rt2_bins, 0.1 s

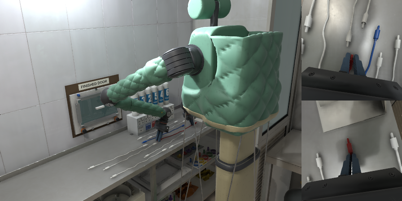R 550 -396 17, 2 -41 -91, -100 -5 0, 4. L 531 6 16, -2 40 -92, 100 5 0, 12. Base. Camera -763 1078 880, 75 -59 -31, -63 -78 -4

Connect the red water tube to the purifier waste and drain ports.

0 128 128 128 128 128 128 255 128 128 128 128 128 128 255 128 128 128
